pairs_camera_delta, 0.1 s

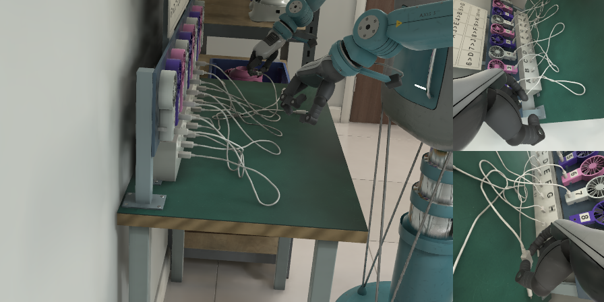R 86 -227 1945, -33 73 60, -70 24 -67, 4, tips 18 33 106, 18 60 107, 6 45 63. L 121 -57 1195, -49 87 10, 48 36 -80, 18, tips 17 -24 106, 17 -70 108, 7 -44 75. Base. Camera 605, 6 -92 -39

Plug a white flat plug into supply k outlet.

R: position x=-26 y=+3 z=-10 rotation rx=+0.7 ry=-9.0 rz=-3.0 grip=-4 thumb thumb_x=+2 thumb_y=+21 thumb_z=-13 index index_x=+5 index_y=-20 index_z=-14 middle middle_x=+0 middle_y=+0 middle_z=+1 | L: grip=-1 thumb thumb_x=+0 thumb_y=+0 thumb_z=+0 index index_x=+0 index_y=+0 index_z=+0 middle middle_x=+0 middle_y=+0 middle_z=+0
